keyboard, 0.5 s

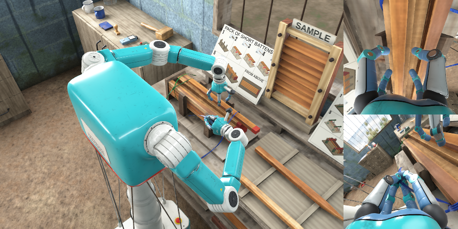R 110 1076 1025, -53 24 81, 27 96 -10, 0, tips 0 -4 125, 7 0 126, 0 4 127, -7 0 127. L 180 1087 1171, 5 100 4, -12 4 -99, 63, tips 0 38 123, 38 0 123, 0 -38 123, -38 0 123. Base. Camera 2093, -4 71 70, 100 6 0

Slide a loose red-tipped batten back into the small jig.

L> d2 f1 s1 k1
